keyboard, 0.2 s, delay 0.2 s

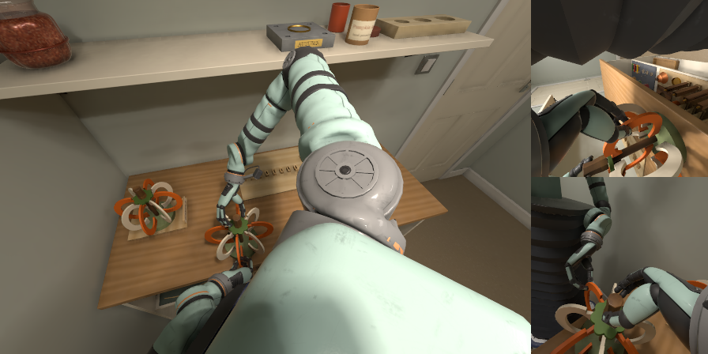R -92 555 306, 31 86 -40, -79 0 -62, 37, tips 13 15 104, 18 64 105, 4 64 105. L -75 630 198, -15 68 72, -98 -2 -18, 1, tips 13 -30 105, 18 -44 105, 2 -43 105. Base. Head -57 49. Camera 746, 0 76 65, 100 0 0

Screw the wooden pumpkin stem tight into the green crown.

R> d2 x11 index 0 -1 0 middle 0 -1 0 L> x1
